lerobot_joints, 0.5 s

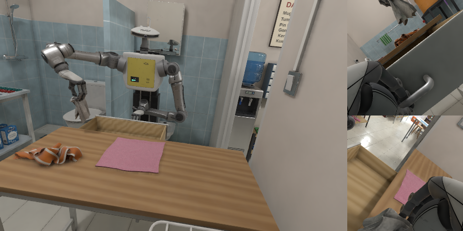R joints 80 65 -66 97 121 -66 -45, 642 -195 1028, 0 0 -100, 0 100 0, 7, tips 17 41 133, 25 64 135, 6 65 135, -11 59 131. L joints 3 21 -101 114 -66 -97 90, 242 -17 719, 46 -4 -89, -88 8 -47, 0, tips 19 -49 131, 24 -61 135, 6 -55 134, -11 -57 132. Torso joints 686. Base. Camera 1542 387 1322, -94 -7 -34, -11 99 10
{"right_j1.pos": 79.6, "right_j2.pos": 64.8, "right_j3.pos": -65.6, "right_j4.pos": 97.2, "right_j5.pos": 121.3, "right_j6.pos": -66.2, "right_j7.pos": -44.7, "right_grip.pos": 7, "right_thumb_x.pos": 17.1, "right_thumb_y.pos": 40.9, "right_thumb_z.pos": 133.0, "right_index_x.pos": 24.7, "right_index_y.pos": 64.5, "right_index_z.pos": 135.2, "right_middle_x.pos": 6.1, "right_middle_y.pos": 64.7, "right_middle_z.pos": 135.1, "right_ring_x.pos": -11.1, "right_ring_y.pos": 59.1, "right_ring_z.pos": 131.5, "left_j1.pos": 3.3, "left_j2.pos": 20.5, "left_j3.pos": -100.9, "left_j4.pos": 113.7, "left_j5.pos": -65.9, "left_j6.pos": -96.8, "left_j7.pos": 89.7, "left_grip.pos": 0, "left_thumb_x.pos": 18.5, "left_thumb_y.pos": -48.9, "left_thumb_z.pos": 131.4, "left_index_x.pos": 24.3, "left_index_y.pos": -61.5, "left_index_z.pos": 135.2, "left_middle_x.pos": 6.1, "left_middle_y.pos": -54.8, "left_middle_z.pos": 133.7, "left_ring_x.pos": -11.1, "left_ring_y.pos": -57.0, "left_ring_z.pos": 132.4, "t1.pos": 686.1, "forward.pos": 0.0, "left.pos": 0.0, "turn_left.pos": 0.0}

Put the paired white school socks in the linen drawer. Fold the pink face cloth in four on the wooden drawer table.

{"right_j1.pos": 79.6, "right_j2.pos": 64.7, "right_j3.pos": -65.6, "right_j4.pos": 97.1, "right_j5.pos": 121.4, "right_j6.pos": -66.3, "right_j7.pos": -44.8, "right_grip.pos": 0, "right_thumb_x.pos": 19.1, "right_thumb_y.pos": 59.9, "right_thumb_z.pos": 126.0, "right_index_x.pos": 22.7, "right_index_y.pos": 52.0, "right_index_z.pos": 130.5, "right_middle_x.pos": 6.2, "right_middle_y.pos": 57.8, "right_middle_z.pos": 132.1, "right_ring_x.pos": -11.1, "right_ring_y.pos": 58.6, "right_ring_z.pos": 131.3, "left_j1.pos": 3.4, "left_j2.pos": 20.4, "left_j3.pos": -100.8, "left_j4.pos": 114.2, "left_j5.pos": -65.9, "left_j6.pos": -96.8, "left_j7.pos": 89.2, "left_grip.pos": 7, "left_thumb_x.pos": 16.2, "left_thumb_y.pos": -38.4, "left_thumb_z.pos": 132.9, "left_index_x.pos": 23.7, "left_index_y.pos": -70.1, "left_index_z.pos": 134.6, "left_middle_x.pos": 6.1, "left_middle_y.pos": -65.9, "left_middle_z.pos": 133.8, "left_ring_x.pos": -11.1, "left_ring_y.pos": -66.3, "left_ring_z.pos": 132.4, "t1.pos": 686.2, "forward.pos": 0.2, "left.pos": 0.2, "turn_left.pos": 0.0}
